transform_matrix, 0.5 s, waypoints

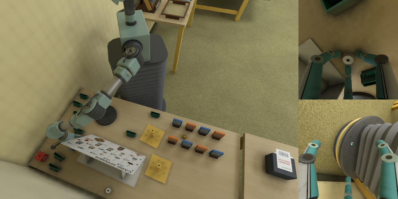R -78 -313 407, -12 48 -87, 42 82 39, 142, tips 0 -82 147, 71 41 147, -71 41 147. L 533 502 758, -9 6 -99, 86 -50 -10, 45, tips 0 31 146, 26 -16 147, -26 -16 147. Base. Camera 84 910 1820, -9 -53 -85, -98 20 -1
right matrix: -0.898 0.423 -0.122 -0.078 0.321 0.818 0.477 -0.313 0.302 0.389 -0.870 0.407; gripper: 0.142; thumb: 0.000 -0.082 0.147; index: 0.071 0.041 0.147; middle: -0.071 0.041 0.147
left matrix: 0.505 0.859 -0.086 0.533 0.863 -0.502 0.056 0.502 0.005 -0.103 -0.995 0.758; gripper: 0.045; thumb: 0.000 0.031 0.146; index: 0.026 -0.016 0.147; middle: -0.026 -0.016 0.147
base: 0.000 0.000 0.000

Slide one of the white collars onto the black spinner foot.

right matrix: -0.898 0.423 -0.122 -0.078 0.321 0.818 0.478 -0.313 0.302 0.390 -0.870 0.407
left matrix: 0.504 0.859 -0.085 0.533 0.863 -0.501 0.056 0.502 0.006 -0.102 -0.995 0.758; gripper: 0.024; thumb: 0.000 0.020 0.146; index: 0.018 -0.011 0.147; middle: -0.018 -0.011 0.147
